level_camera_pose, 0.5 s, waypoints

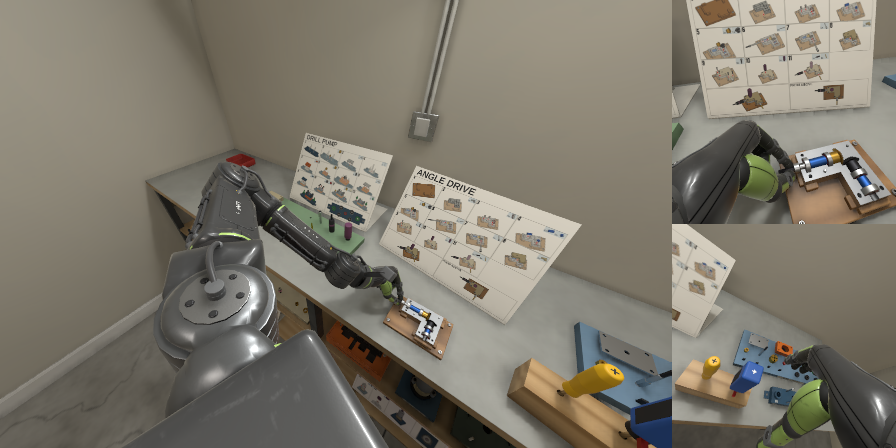R 466 279 5, 0 100 0, 82 0 57, 96, tips 15 -12 123, 21 106 124, 4 106 125, -13 107 122, -28 104 102. L 172 560 344, 47 83 -30, -55 0 -84, 0, tips 15 -38 123, 18 -53 125, 7 -45 62, -11 -43 56, -22 -42 51. Base. Head 55 40. Camera 593, 0 64 77, 100 0 0
R616570251500600500582500557096t500500500i500500500m500500500r500500500l500500500 L543640336547583470445500416000t500500500i500500500m500500500r500500500l500500500 B500500500 E500500

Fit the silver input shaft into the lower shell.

L543640336547583470446500416000t501484494i502517492 B500500501
